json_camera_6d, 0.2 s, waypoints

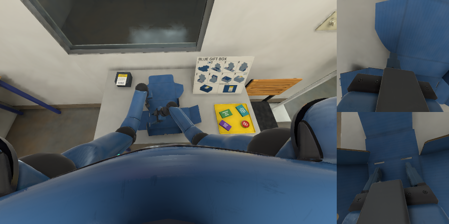R -115 51 960, -62 38 69, -10 -91 41, 70. L -168 -107 978, -2 15 99, 100 -8 4, 0. Base. Head -6 66. Camera 918, 0 -41 -91
{"right": {"position": [-0.115, 0.051, 0.960], "rotation": [-0.779, -0.182, -0.600, -0.101, -0.908, 0.406], "gripper": 0.070}, "left": {"position": [-0.168, -0.107, 0.978], "rotation": [-0.089, -0.985, 0.148, 0.996, -0.085, 0.037], "gripper": 0.000}, "base": [0.000, 0.000, 0.000], "head": [-0.106, 1.150]}

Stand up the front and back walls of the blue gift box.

{"right": {"position": [-0.116, 0.058, 0.968], "rotation": [-0.784, -0.177, -0.594, -0.103, -0.908, 0.407], "gripper": 0.070}, "left": {"position": [-0.167, -0.091, 0.960], "rotation": [-0.092, -0.982, 0.166, 0.995, -0.086, 0.039], "gripper": 0.000}, "base": [0.000, 0.000, 0.000], "head": [-0.104, 1.150]}
